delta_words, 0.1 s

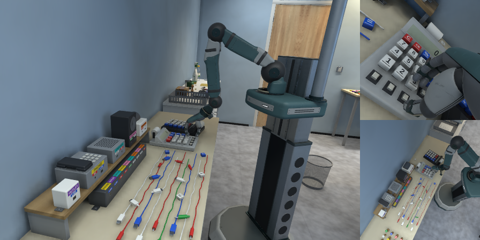R 98 508 1243, 0 100 0, -96 0 27, 37, tips 15 21 124, 24 72 126, 6 73 126. Base. Camera 1373, 2 32 95, 100 -5 0

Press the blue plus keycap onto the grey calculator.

R right 0 tipaway 0 open 1t500497500i500503500m500502499 B500500500
